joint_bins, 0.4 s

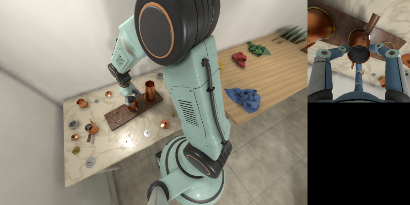R joints -21 24 111 -2 41 -69, 426 165 135, -1 0 -100, -3 100 0, 53, tips 0 -33 146, 30 18 146, -31 18 146. Torso joints 315. Base. Camera 31 181 701, 47 -22 -86, -42 -91 0

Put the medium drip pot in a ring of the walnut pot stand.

128 131 129 128 124 129 69 128 128 128 128 128 128 128 128 128 128 128 128 128
